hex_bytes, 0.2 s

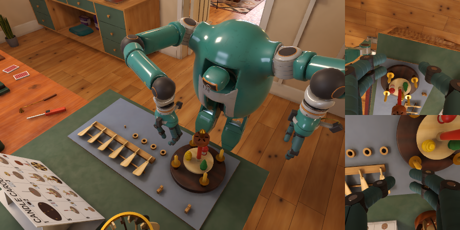R -14 661 560, 5 100 0, 80 -3 -60, 21, tips 0 -20 145, 12 18 146, -12 18 147. L 358 544 426, 0 100 0, -43 0 -90, 50, tips 0 34 145, 12 -33 147, -12 -33 147. Base. Camera 850, 0 69 72, 100 0 0

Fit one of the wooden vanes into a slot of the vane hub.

7356D59B581A829735D3280080080080080080080080080080080080080080080099D800800800800800800800800800800800800
